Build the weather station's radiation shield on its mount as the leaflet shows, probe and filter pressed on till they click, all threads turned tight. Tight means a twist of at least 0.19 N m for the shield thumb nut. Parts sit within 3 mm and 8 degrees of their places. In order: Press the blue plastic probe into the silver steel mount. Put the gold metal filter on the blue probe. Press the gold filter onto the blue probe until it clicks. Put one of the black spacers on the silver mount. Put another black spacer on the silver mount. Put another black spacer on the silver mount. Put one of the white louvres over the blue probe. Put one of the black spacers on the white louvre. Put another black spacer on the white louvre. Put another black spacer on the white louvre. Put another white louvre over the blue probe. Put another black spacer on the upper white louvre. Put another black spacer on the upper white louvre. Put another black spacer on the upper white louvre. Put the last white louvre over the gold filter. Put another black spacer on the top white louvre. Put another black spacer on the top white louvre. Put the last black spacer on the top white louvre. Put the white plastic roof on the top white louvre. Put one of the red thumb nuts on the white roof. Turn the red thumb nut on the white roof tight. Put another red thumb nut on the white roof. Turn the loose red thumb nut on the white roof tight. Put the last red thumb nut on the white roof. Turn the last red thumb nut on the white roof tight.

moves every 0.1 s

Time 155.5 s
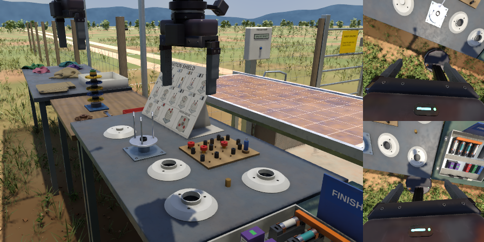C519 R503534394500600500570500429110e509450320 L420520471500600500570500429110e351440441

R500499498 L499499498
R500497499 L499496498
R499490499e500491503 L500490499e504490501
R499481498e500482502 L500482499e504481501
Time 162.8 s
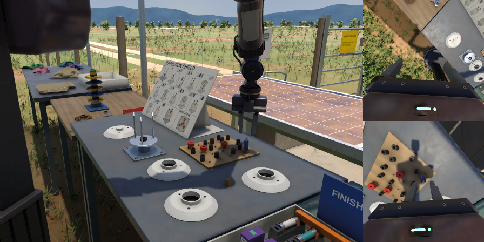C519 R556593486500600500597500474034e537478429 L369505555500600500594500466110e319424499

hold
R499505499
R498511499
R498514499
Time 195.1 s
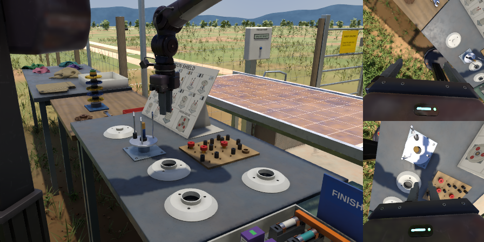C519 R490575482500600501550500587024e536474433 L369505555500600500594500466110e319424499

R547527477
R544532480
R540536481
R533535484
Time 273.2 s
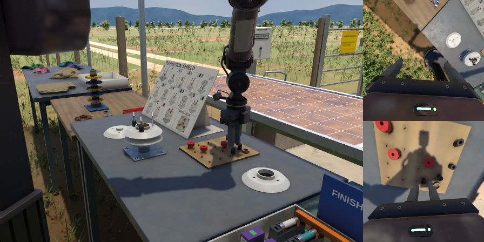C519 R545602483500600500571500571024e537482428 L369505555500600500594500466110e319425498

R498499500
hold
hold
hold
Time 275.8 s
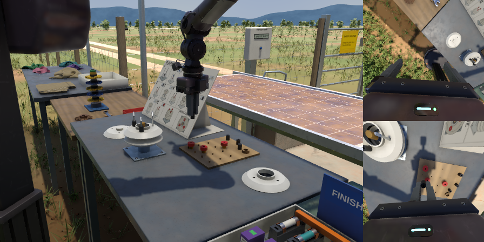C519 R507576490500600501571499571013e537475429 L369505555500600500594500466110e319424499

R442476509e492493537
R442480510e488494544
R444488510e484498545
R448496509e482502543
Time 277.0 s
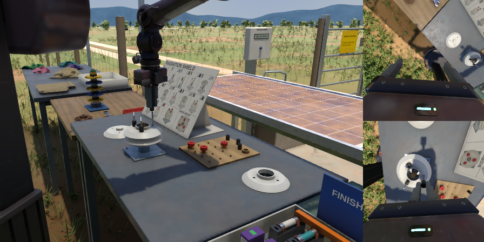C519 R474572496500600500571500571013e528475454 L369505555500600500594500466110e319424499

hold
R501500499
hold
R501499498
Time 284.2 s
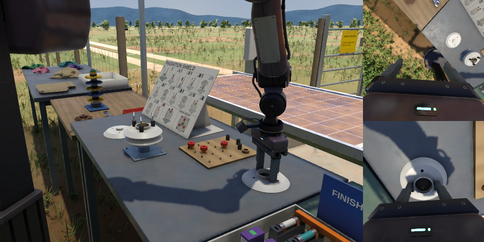C519 R561608440500600500474500597055e536479401 L369505555500600500594500466110e319424499

hold
hold
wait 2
R498489500
R496479501500501500500
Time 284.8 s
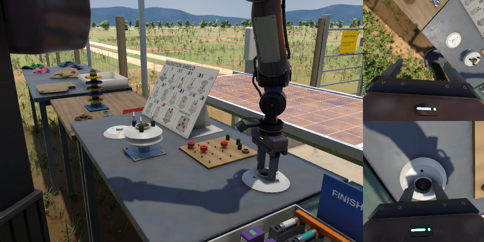C519 R561607440500600500474500597050e536478400 L369505555500600500594500466110e319424499

R485470506500504500500
R471464513500506500500
R460466520500509500500
R453472524500511500500
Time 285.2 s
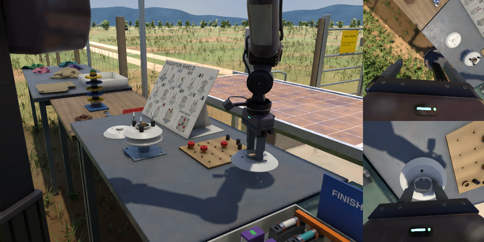C519 R550593446500600500483500599050e533475391 L369505555500600500594500466110e319424499

R450475526500511500500
R450476526500511501500
R450476526500512501500
R450475526500512500500
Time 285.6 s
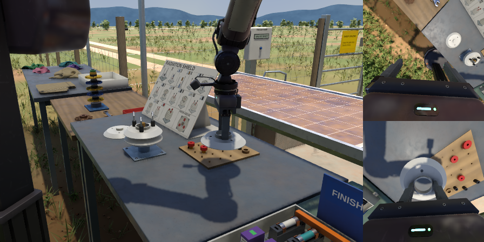C519 R529582458500600500501500600050e534475393 L369505555500600500594500466110e320424499

R450475526500512500500
R449477525500512501500
R449479526500512501500
R448482527500512500500e506499554
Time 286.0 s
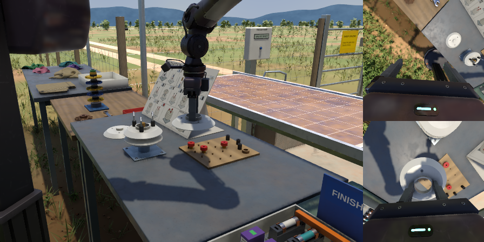C519 R507572470500600501519499598050e537476408 L369505555500600500594500466110e319424499

R447487527500513500500
R447490527499513500500
R446494527500513501500e488495569
R446498527500513501500e480488571
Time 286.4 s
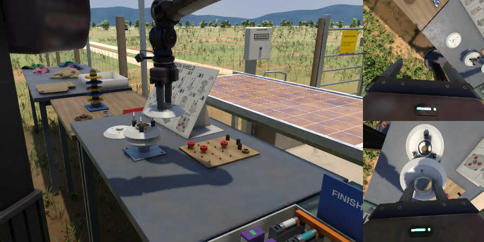C519 R483568482500600500537500593050e535475437 L369505555500600500594500466110e319424499

R454503524500511500500e477494561
R462509518500509500500e478504546
R476514510501506500500e484508528
R490515504
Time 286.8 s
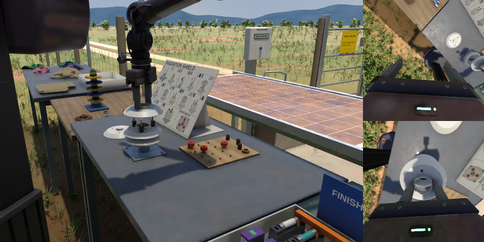C519 R467572491501600500549500587050e526475458 L368505556500600500594500466110e319424499

R498510500500501501500
hold
hold
R500499499
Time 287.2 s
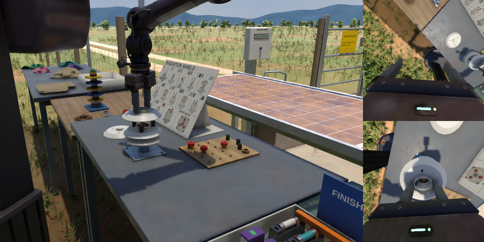C519 R466574491500600500550500586050e525477459 L369505555500600500594500466110e319424499

hold
hold
hold
R501499498
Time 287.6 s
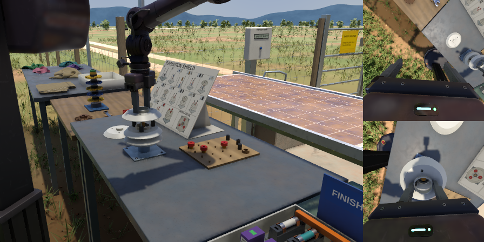C519 R466574492500600500550500586050e525477459 L368505555500600500594500466110e319424499

hold
hold
hold
R500501499
R500501500
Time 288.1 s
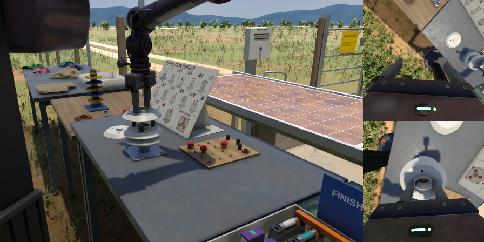C519 R466574491500600500550500586050e525477459 L369505555500600500594500466110e319424499

R500501500
R500501499
R500501498
R500501498
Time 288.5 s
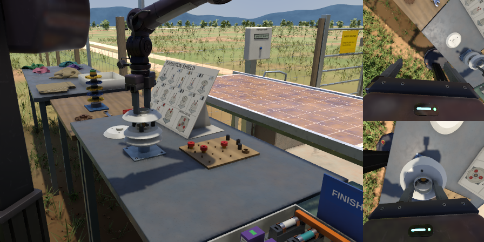C519 R466575492500600500550500587050e525477459 L369505555500600500594500466110e319424499

R500502499
R500503499
hold
hold
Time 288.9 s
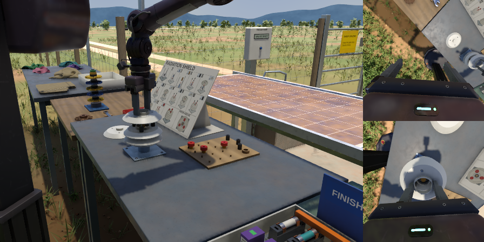C519 R466576492500600500550500586050e525478459 L369505555500600500594500466110e319424499

hold
R501507499
R501514499
R500516498
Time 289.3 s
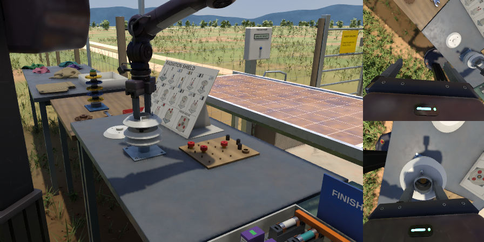C519 R466580492500600500550500586050e525480459 L368505555500600500594500466110e319424499

R500513499501500500511
R500508499
hold
R500500499
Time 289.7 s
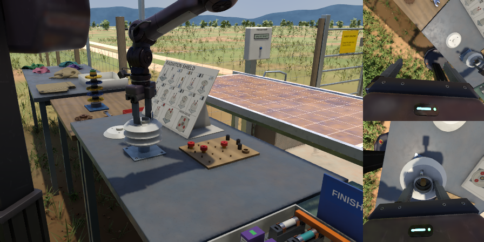C519 R466584492500600500550500587061e524482459 L369505555500600500594500466110e319424499

hold
hold
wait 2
R500491498
R500481498
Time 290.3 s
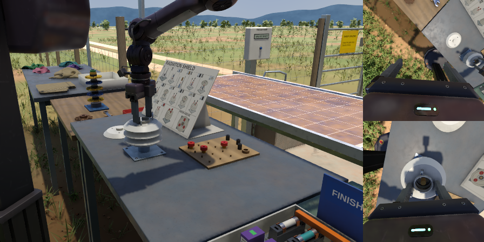C519 R466581492500600500550500586061e525481459 L369505556500600500594500466110e319424499

R502473499
R506470501
R522479505
R538491510499500500463e513487480
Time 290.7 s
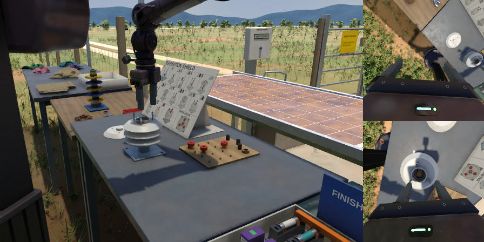C519 R473571493500600500550500587061e528476455 L368505555500600500594500466110e319424499

R550501513
R555507515
R556513515
R555517515
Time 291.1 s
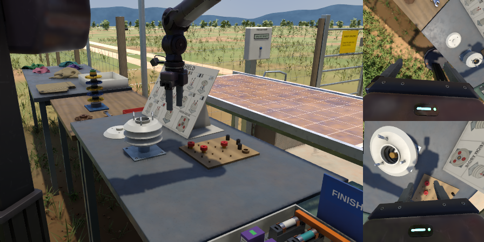C519 R497575500499600499550501586047e533474445 L369505555500600500594500466110e319424499

R554519515
R552521515
R552522514e497506507
R552523514e494506513
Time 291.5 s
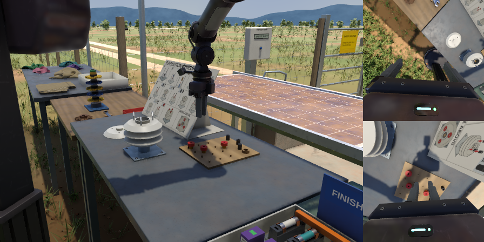C519 R521585507499600499550501586024e533477444 L369505555500600500594500466110e319424499

R551523515
R548523514
R541523511501500499500
R532522509
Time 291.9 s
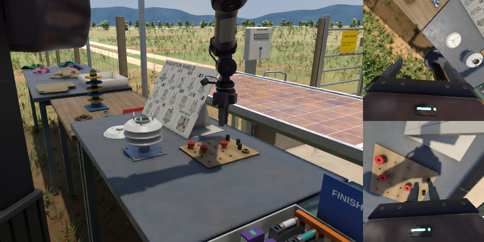C519 R541596513500600500550501587024e529482452 L369505555500600500594500466110e319424499

R519521505
R508518502
R502510500
hold
